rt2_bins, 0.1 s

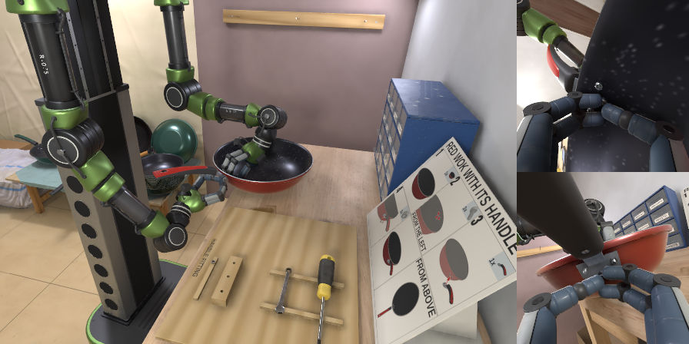R 315 33 928, 57 75 34, 82 -52 -24, 0, tips 0 -7 130, 12 8 131, -12 1 128. L 326 33 936, -45 -78 -43, 6 45 -89, 0, tips 0 7 128, 12 -9 131, -12 -5 129. Base. Camera 699 -742 1439, -29 82 -49, 94 34 2

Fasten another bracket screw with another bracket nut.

0 128 128 128 128 128 128 255 128 128 128 128 128 128 128 128 128 128 128 129 115 109 119 255 128 127 127 128 129 127 128 129 127 128 128 128
